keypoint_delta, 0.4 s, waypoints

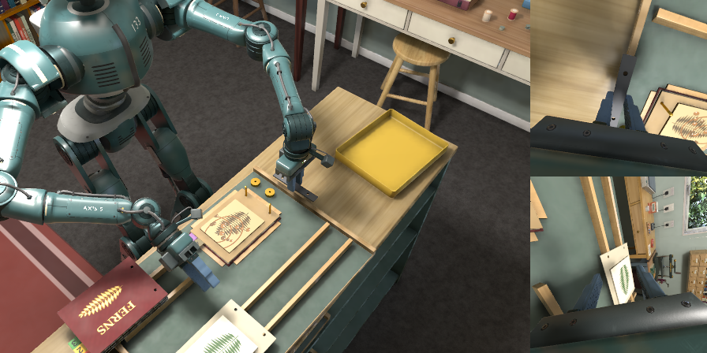R -127 983 520, 66 50 -56, 38 -87 -32, 60. L 78 1018 834, 1 100 0, -66 0 -75, 20. Base. Camera 1085, 0 76 65, 100 0 0

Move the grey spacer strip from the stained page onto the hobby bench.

R500500500 L508540542501501505495501499 B500500500
